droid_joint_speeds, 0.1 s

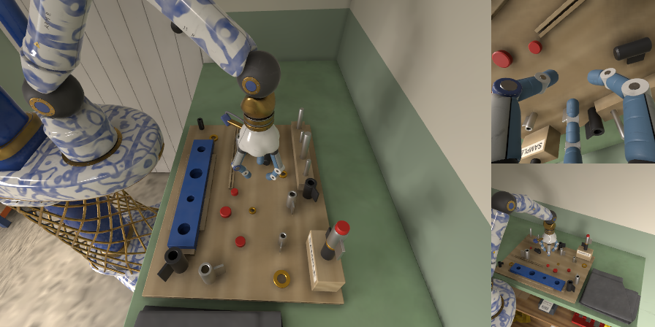R joints -1 32 -16 99 11 50 -44, 529 -89 934, 0 0 -100, 91 43 0, 42, tips 0 -29 147, 25 15 146, -25 14 146. Torso joints 535. Base. Camera 532 -466 1402, -6 64 -76, 100 4 -4

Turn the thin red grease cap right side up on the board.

[-0.26, -0.01, 0.00, 0.02, -0.20, -0.07, 0.11, 0.76, 0.000, 0.026, 0.000, -0.022, -0.011, 0.000, 0.022, -0.010, -0.001, 0.000, 0.000, 0.000, 0.00]
